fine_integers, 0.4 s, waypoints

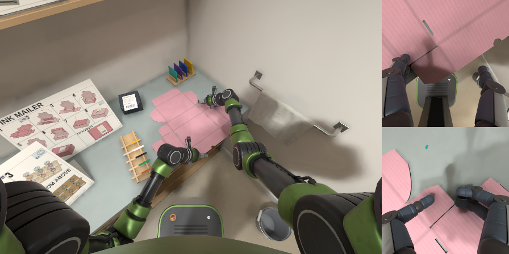R 775 -116 10, 54 6 -84, -2 -100 -9, 36, tips 0 -28 130, 12 27 131, -12 24 129. L 408 -7 23, 34 -8 -94, -2 -100 8, 126, tips 0 75 145, 12 -74 147, -12 -77 145. Base. Head 0 58. Camera 101 0 800, 53 0 -85, 0 -100 0
77518,-11618,1005,-29424,645,-8530,3608,0,-2779,12952,1152,2694,13088,-1152,2384,12917,40825,-670,2306,30170,-117,5277,12610,0,7515,14545,1152,-7406,14654,-1152,-7742,14516,0,0,0,-9,10115

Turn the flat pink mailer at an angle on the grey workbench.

75299,-14498,534,-29413,686,-8461,3863,0,-2737,12880,1152,2684,13096,-1151,2831,13161,42664,1923,2208,30088,-144,5269,12610,0,7519,14542,1152,-7410,14652,-1151,-7011,14834,-17,2,-2,-4,10115
